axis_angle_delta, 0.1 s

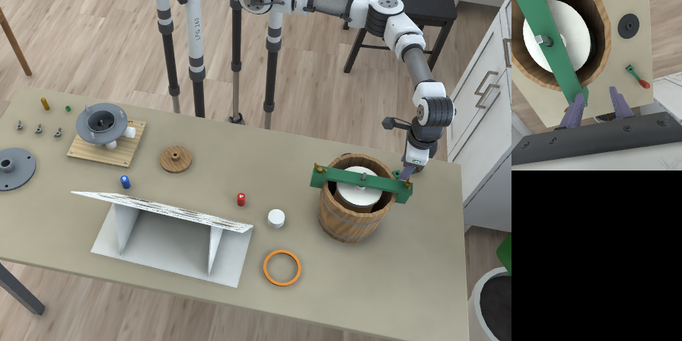R 858 88 235, 0 0 -100, -71 70 0, 46. Base. Camera 1238 -641 1278, -45 31 -84, 51 86 4

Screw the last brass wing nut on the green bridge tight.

position: 1.0 1.4 0.0; rotation: 0.00 0.00 1.00 7.5; gripper: 4.6
base: 0.0 0.0 0.0
